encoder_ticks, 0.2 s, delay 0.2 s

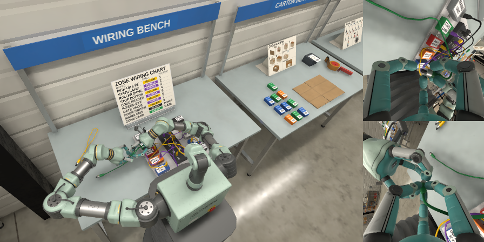R joints 62 21 -59 112 -117 73 -33, 433 113 175, -3 83 -56, 0 -56 -83, 8, tips 0 -12 146, 10 6 146, -11 7 146. L joints 88 58 -91 117 -86 64 4, 431 137 150, 0 -64 -77, 87 -38 32, 30, tips 0 23 132, 20 -11 133, -20 -12 133. Torso joints 374. Base. Camera -242 334 1332, 49 -40 -77, -54 -84 9
2752,2291,1373,3317,715,2876,1673,8,0,-12,146,10,6,146,-11,7,146,3054,2710,1014,3384,1071,2780,2097,30,0,23,132,20,-11,133,-20,-12,133,374,0,0,2048

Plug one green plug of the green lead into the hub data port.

2778,2301,1374,3327,713,2911,1716,0,0,4,137,-11,-6,132,9,-6,132,3092,2750,995,3355,1052,2874,2005,30,0,23,132,19,-12,132,-21,-12,133,374,0,0,2048
